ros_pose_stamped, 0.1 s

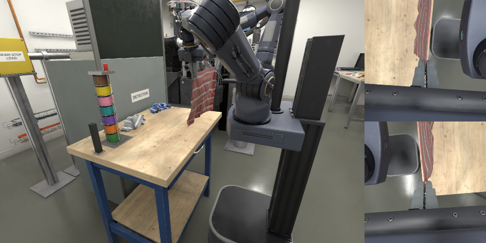R 325 -223 1157, 1 30 -95, 100 -1 1, 2. L 326 160 1157, 1 -30 -95, -100 0 -1, 2. Base. Camera 20 907 1247, 42 -83 -37, -90 -44 -3
right_pose: {position: {x: 0.3254, y: -0.2229, z: 1.1568}, orientation: {x: -0.701, y: -0.697, z: -0.110, w: 0.105}}
right_gripper: {position: 0.0016}
left_pose: {position: {x: 0.3257, y: 0.1597, z: 1.1571}, orientation: {x: 0.699, y: -0.698, z: 0.112, w: 0.105}}
left_gripper: {position: 0.0019}
base: {forward: 0.0000, left: 0.0000, turn_left: 0.000}

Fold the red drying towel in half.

right_pose: {position: {x: 0.2919, y: -0.2226, z: 1.1425}, orientation: {x: -0.703, y: -0.699, z: -0.096, w: 0.094}}
right_gripper: {position: 0.0000}
left_pose: {position: {x: 0.2932, y: 0.1589, z: 1.1426}, orientation: {x: 0.698, y: -0.703, z: 0.098, w: 0.098}}
left_gripper: {position: 0.0000}
